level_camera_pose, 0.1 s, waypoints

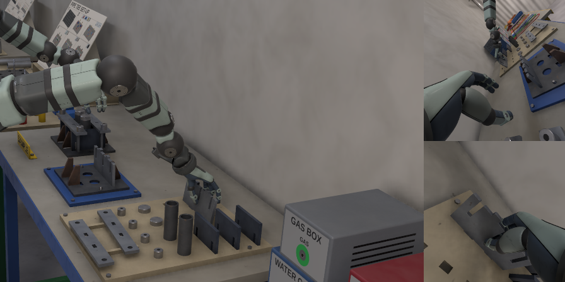R 14 746 1659, 0 100 1, 88 -1 48, 3, tips 13 35 104, 18 51 104, 3 51 102, -10 89 102. L -326 625 2034, 26 94 -23, -70 34 63, 50, tips 13 -8 104, 20 -70 105, 5 -71 106, -8 -34 55. Base. Camera 1645, 2 33 94, 100 -7 0
R504686665500600501588499548003t500500500i500500500m500500500r500500500 L418656758526594477430534563050t500500500i500500500m500500500r500500500 B500500500

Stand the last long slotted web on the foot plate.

R504685665500600500588499548000t501519492i500492497m501493496 L418656758525594477430533563050r500500499 B500499500
